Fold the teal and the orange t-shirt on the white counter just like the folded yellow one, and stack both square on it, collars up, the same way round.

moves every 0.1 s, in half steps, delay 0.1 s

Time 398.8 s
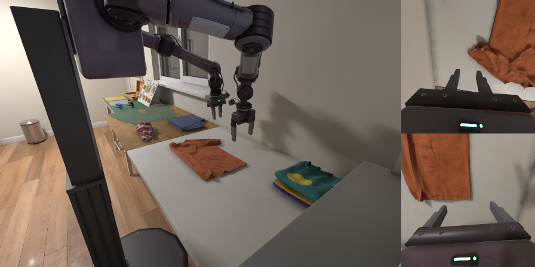C523 R549591446503600502582496557103e532486381 L525590519509599506419510443038e452486509

R498544498e497548508 L496544498e507550489
R498540498e497546506 L496538498e505546491
R498540498e497544508 L496538498e507546491
R498540498e499544508 L496540498e507546491
R498530498e500540504 L496530498e506540495
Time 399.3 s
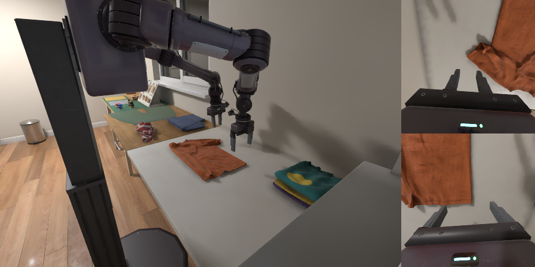C523 R549604446503600502582496557103e532498382 L525603519509599506419510443038e453499508

R498514498e500526504 L496514498e504524496
hold
hold
hold
hold
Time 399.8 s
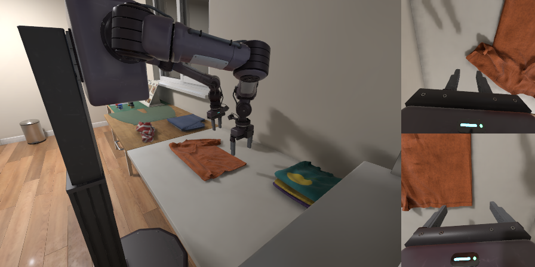C523 R549608446503600502582496557103e533503381 L525607519509599506419510443038e452504509

hold
Le503514492
Le499526492
L496498498e497534490
Le497534488
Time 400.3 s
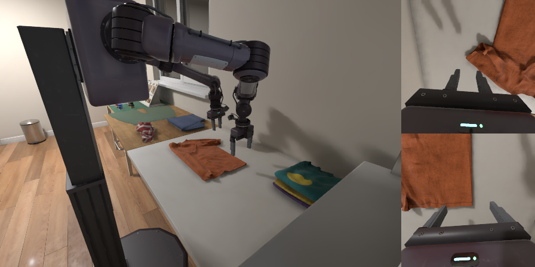C523 R549609446503600502582496557103e533504381 L525607519509599506419511443038e451506509

Le497534486
Le499530486
Le499528486
Le499528486
Le499528484
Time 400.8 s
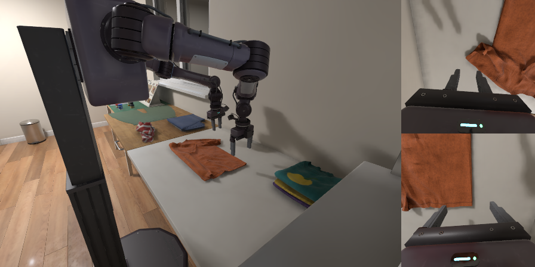C523 R549609446503600502582496557103e533503381 L525607519509599506419510443038e449515508

Le499526484
Le499524484
Le499524484
Le498524482
Le498524482
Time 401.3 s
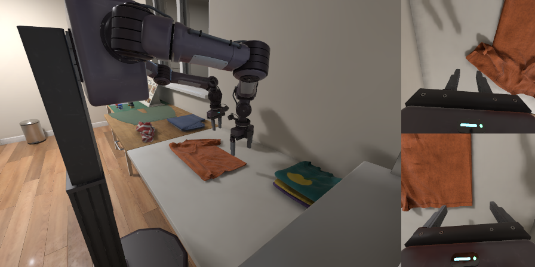C523 R549609446503600502582496557103e533503381 L525607519509599506419510443038e446522506

Le498524482
Le496526480
Le496524480
Le496524478
Le496526476
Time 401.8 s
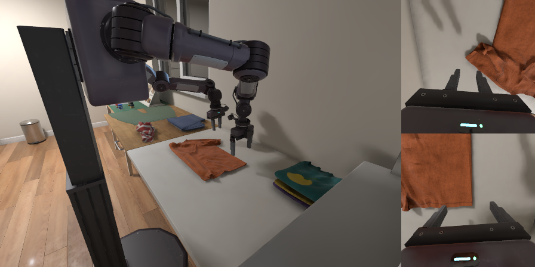C523 R549609446503600502582496557103e533503381 L525607519509599506419510443038e443531501

Le496526476
Le496524474
Le494524474
Le496522474
Le496522474
